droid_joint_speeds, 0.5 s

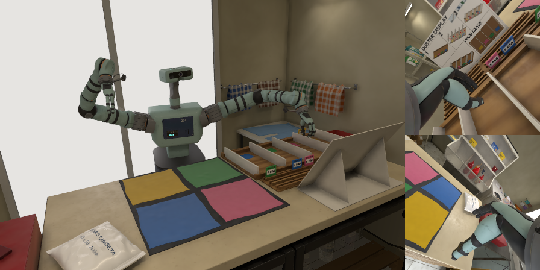R joints 107 85 -43 92 -138 135 164, 441 -331 348, 0 0 -100, 100 0 0, 81, tips 13 -10 103, 18 89 104, 3 90 105. L joints 103 106 -99 73 127 -66 14, 474 625 122, 0 0 -100, -98 -20 0, 23, tips 13 -22 105, 17 -57 105, 3 -57 105. Torso joints 265. Base. Camera 1677 -218 589, -93 21 -31, 24 97 -5

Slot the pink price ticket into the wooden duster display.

[0.00, 0.00, 0.00, 0.00, 0.00, 0.00, 0.00, 0.00, 0.000, 0.000, 0.000, 0.000, 0.000, 0.000, 0.000, 0.000, 0.000, 0.12, -0.44, -0.20, -0.28, 0.02, 0.10, 0.12, 0.71, 0.000, 0.000, 0.000, 0.000, 0.000, 0.000, 0.000, 0.000, 0.000, 0.000, 0.000, 0.000, 0.000]
